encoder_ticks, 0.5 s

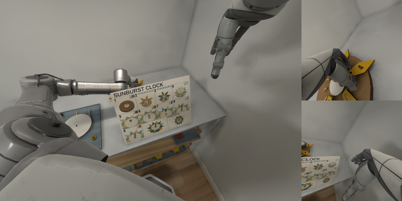R joints 117 48 -65 112 -90 98 -90, 449 2 1325, 0 0 -100, 100 0 0, 104, tips 9 -10 133, 25 112 135, 7 113 135, -11 113 131. L joints 30 72 -55 111 30 -55 72, 617 412 890, 0 0 -100, -99 -16 0, 11, tips 17 -32 122, 18 -71 123, 6 -47 79, -11 -43 70. Torso joints 784. Base. Head 26 49. Camera 125 36 1480, 59 29 -76, 44 -90 0
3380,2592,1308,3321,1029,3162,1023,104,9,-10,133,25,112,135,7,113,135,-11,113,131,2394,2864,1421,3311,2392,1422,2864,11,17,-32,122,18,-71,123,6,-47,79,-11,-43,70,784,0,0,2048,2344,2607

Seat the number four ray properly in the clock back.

3380,2592,1308,3320,1029,3161,1023,104,9,-10,133,25,112,135,7,113,135,-11,113,131,2400,2861,1417,3304,2397,1437,2842,0,17,-37,121,18,-66,122,7,-47,73,-11,-44,64,784,0,0,2048,2344,2607
